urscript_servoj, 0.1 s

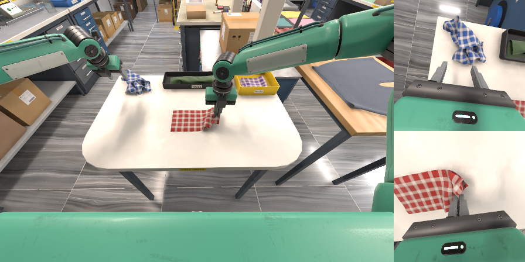R joints 115 24 -123 103 110 -64 68, 560 -85 49, 0 2 -100, 0 -100 -2, 3. L joints 104 54 -104 92 78 -64 42, 730 359 120, 50 1 -86, 0 -100 -1, 60. Torso joints 525. Base. Head 0 52. Camera 130 1 489, 61 0 -79, 0 -100 0
servoj([2.0007, 0.4168, -2.1431, 1.7934, 1.9119, -1.1096, 1.1831]) # right
rq_move(247) # right
servoj([1.8101, 0.9465, -1.8137, 1.6122, 1.3539, -1.1097, 0.7300]) # left
rq_move(116) # left
set_torso([0.525])
set_base([0.000, 0.000, 0.0000])
set_head([-0.0005, 0.9082])

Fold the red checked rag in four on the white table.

servoj([2.0236, 0.3936, -2.1280, 1.7799, 1.9342, -1.1555, 1.1893]) # right
rq_move(255) # right
servoj([1.8094, 0.9467, -1.8139, 1.6118, 1.3540, -1.1088, 0.7294]) # left
set_base([0.000, 0.000, -0.0001])
